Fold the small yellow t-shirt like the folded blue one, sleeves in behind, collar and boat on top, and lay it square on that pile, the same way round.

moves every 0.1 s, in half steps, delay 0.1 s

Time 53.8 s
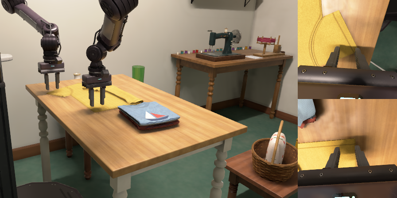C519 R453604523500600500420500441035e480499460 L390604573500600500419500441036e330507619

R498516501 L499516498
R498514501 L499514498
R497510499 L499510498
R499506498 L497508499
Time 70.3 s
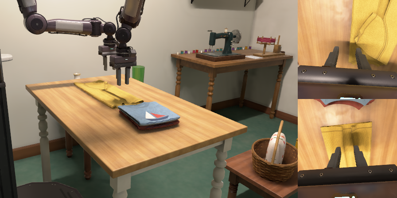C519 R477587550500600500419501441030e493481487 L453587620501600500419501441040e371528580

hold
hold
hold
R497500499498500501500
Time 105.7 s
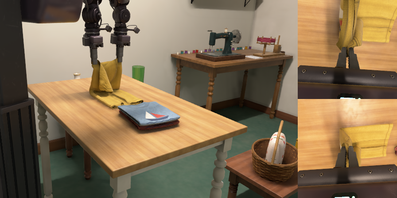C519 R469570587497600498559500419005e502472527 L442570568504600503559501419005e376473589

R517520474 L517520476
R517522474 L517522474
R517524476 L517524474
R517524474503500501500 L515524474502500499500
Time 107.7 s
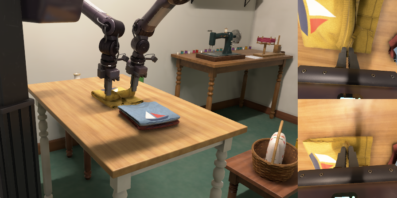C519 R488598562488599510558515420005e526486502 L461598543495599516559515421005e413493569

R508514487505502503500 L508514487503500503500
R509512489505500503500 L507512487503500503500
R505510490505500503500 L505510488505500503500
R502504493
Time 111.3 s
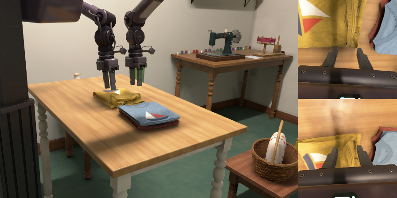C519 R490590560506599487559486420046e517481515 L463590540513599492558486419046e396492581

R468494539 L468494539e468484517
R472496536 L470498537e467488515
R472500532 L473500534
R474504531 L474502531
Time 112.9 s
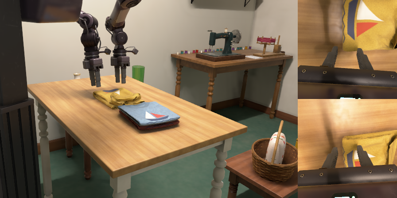C519 R471596586506599485559485421046e482491533 L444596567513599490557484420046e373488588

hold
R500498494 L501498497
hold
hold
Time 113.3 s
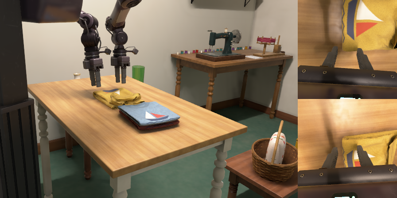C519 R471596586506599485559485420046e482491533 L444596566513599491557484420046e373488588

hold
R502504493 L501506497500498500500
R502512493499500498500 L501514496
R501520496 L501522496
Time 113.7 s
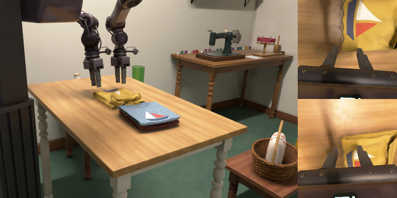C519 R471596586506599486559485420046e482491532 L444596566513599491558484420046e373489588

R499524496 L499524498
R501524496 L499526498
R501524496 L499524498
R500522494 L501522497
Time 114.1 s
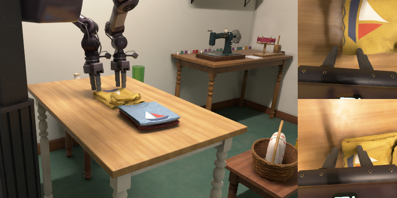C519 R471602586507599485559484421046e477495532 L444602566513599490558484420046e374492587

R500516494 L501518497
R500512494 L499514496
R500510494 L499512498
R500506494 L501508497
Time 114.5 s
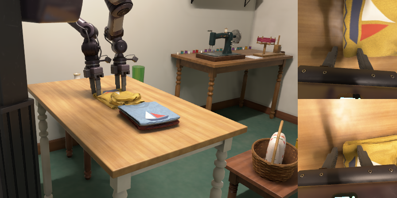C519 R471606586507599485559484421046e471500532 L444606566513599491558484420046e375495586

R500502494 L501506497
R502502493
Re502500499 L499502498
Le508498499
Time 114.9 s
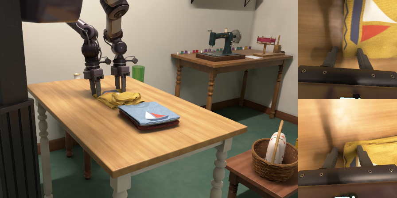C519 R471608586507599485558484421046e468502531 L444608566514599490558484420046e376496586

hold
hold
hold
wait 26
R501500491503500501500 L499500498503500501500
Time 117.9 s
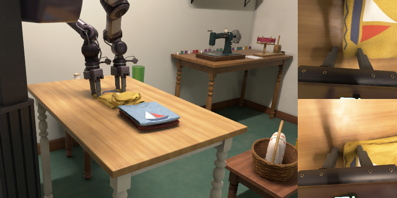C519 R471608586507599485559484421046e469501531 L444608566514599490558484420046e376495586

R501500491503500503496 L501500497503500503496
L503500495
R503498491500500500492 L503500495500500500492
R503498491497500499500 L502500493497500499500
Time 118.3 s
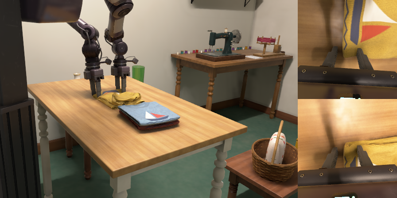C519 R471608586506599486559485420044e473500531 L445608566512599492558486420046e377495586

R501498491497500499500 L502500493497500497500
Re494500500
hold
R502500493500500500496e503492501 L501500497500500500496
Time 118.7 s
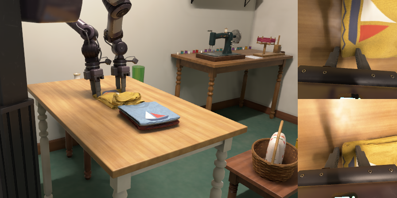C519 R472608585507599485559483421038e471500531 L445608565514598490558483420038e376496586

R503500491499500498500e496500501 L503500495
Re487510500 L503500495498500501500
hold
R502498493500500500500e499496503
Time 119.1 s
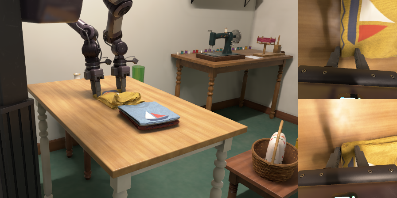C519 R472608585508598484559482421034e471499532 L445608565514598489558483420034e376496586

R501498491500500500496e501492504 L501500497499500498496
R503500491497500499500e490498501 L503500495
R501500491497500499496 L503502495497500499496
R500498494 L503500495497500497500
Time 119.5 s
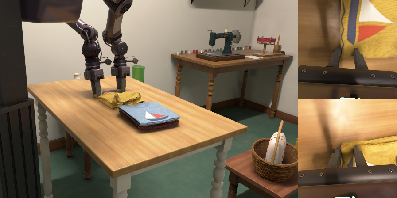C519 R472608584509598483558481421030e471498532 L446608565515598488558482421030e376496586

R501500496500500500495 L503500495497500497495
L502502493494502495500
R500498494500500500496 L502502493494500495495
L502500493
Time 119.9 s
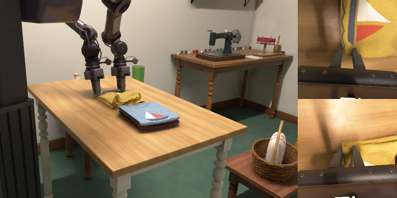C519 R473608584509598482558480421022e470498532 L446608564517597485557477421023e374496586

R502500493500500500500 L502502493497500499500
R504500492
R502500493500500500495 L503500495500500500495
R502498493
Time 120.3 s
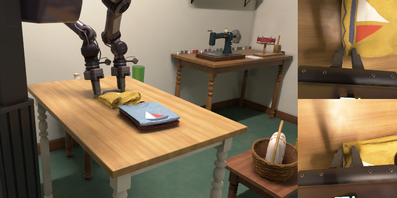C519 R473608584510598482558480421018e470498532 L446608564519597483557475422019e373497586

hold
hold
R502500493500500500494 L501504496500502500494
hold
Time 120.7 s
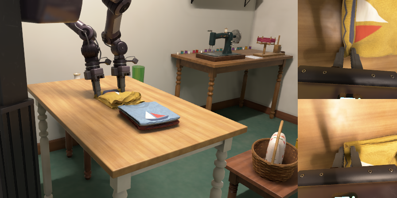C519 R473608584510598481558479421014e470497533 L447607563519597483557475422015e374497586

L499504498501500502500
R503502495500500500495 L499504498501500502494
R503502495500500500495 L499504498500500500494
hold
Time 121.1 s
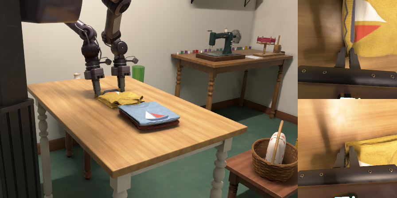C519 R473607584510598481558479421008e470498533 L447607563519597482556475421008e374497586

hold
L499504498503500501500
hold
hold
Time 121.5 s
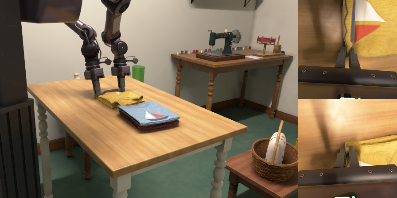C519 R473607584510598481558479421008e470498532 L447607563519597482556475421008e374497586

hold
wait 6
R509500482503500501500e531498499 L501500496506500505500
R512492477503500503500e558486496 L504494492511500509500
R516488476504500505500e565482494 L507490487511500509500
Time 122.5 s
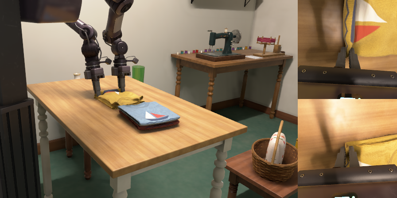C519 R474607582509598482558480421007e473497532 L447607563517597485557478421008e375496586

R512484479508500506500e572482490 L510486484511500507500
R512478484510500505500 L510482484508500506500
R509478482508500506500 L511480482508500506500
R511478482508500506500 L511478482508500506500
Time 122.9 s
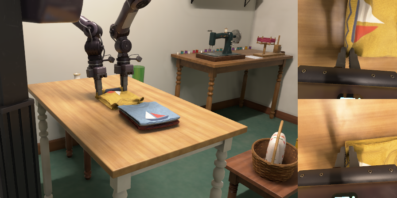C519 R476603579505599488559487420007e490491530 L449604560512599492558487420007e380495585

R513476481508500506500 L510476480508500506500
R512474479508500506500 L512476479508500506500e536488493
R514474479508500506500 L514476479508500506500e539486492
R516474476506500506500 L516474478508498506500
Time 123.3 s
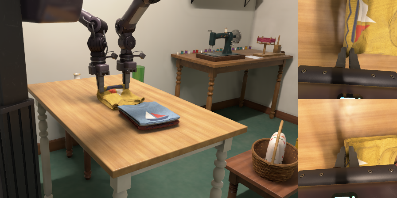C519 R479598575501600494559495420007e503486525 L452599556508600498558494419007e387493584

R516472476506500506500 L516472476508498506500
R514470477 L514470477
R514468477503502501500 L512470477503500501500
R512466479 L512468479
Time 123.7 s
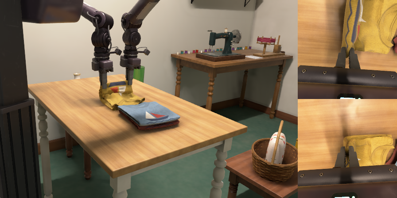C519 R483592570497600498559500420007e513481518 L456592551504600503559500419007e394491582

R513464481 L512464479
R511464482 L509462482
R509462482 L508462485
R506462486 L506462486
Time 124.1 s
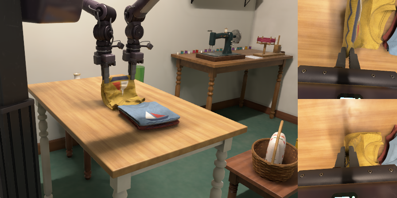C519 R486584566497600498559500419007e519476513 L458585547504600503559500420007e397488581

R505460490 L505460488e512476498
R504460492 L505460490
R502460493 L504460492
R502460493 L500462494e508466499
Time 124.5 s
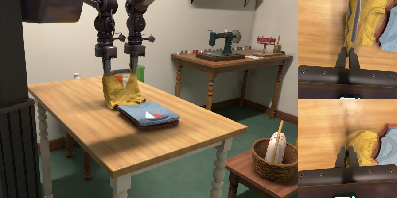C519 R487576564497600498559500419007e522472509 L460576545504600503559500419007e400483581

R501462496 L499462496e508458499
R499462496 L499462498e503466501
R499464496e497470499 L499464496e502474499
R499466498e497470499 L497466499e501468497
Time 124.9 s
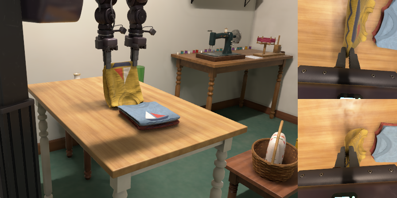C519 R488568563497600498559500419007e524467507 L461569544504600503559500419007e401476581

R497468499e499480496 L497468499e506460498
R497470497 L497472499e501468497
R497472499 L499472496
R499474498 L497474499
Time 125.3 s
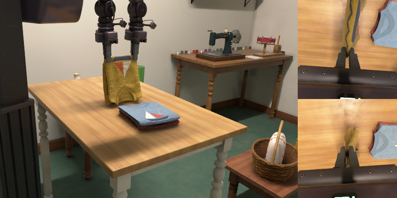C519 R488561563497600498559500419007e524461506 L461561544504600503559500419007e401468581

R497476499 L498476501e499476498
R497480499 L497480499e503468495
R497482499 L497482497e501472496
hold
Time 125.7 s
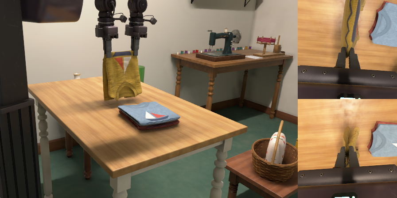C519 R488556563497600498559500419007e524459505 L461556544504600503559500419007e401463580

R497494499 L497496499
hold
hold
hold
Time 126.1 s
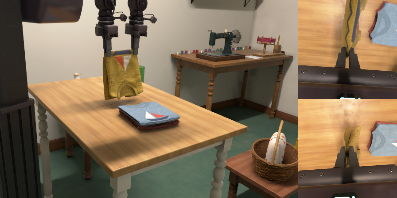C519 R488555563497600498559500419007e524458505 L461555544504600503559500419007e401461580

hold
R496500499 L496498499
R496500501 L494498500
hold
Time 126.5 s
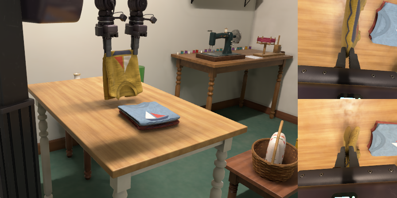C519 R488555563497600498559500419007e524458505 L461555544504600503559500419007e401461580

R496498499
L497500499
hold
hold
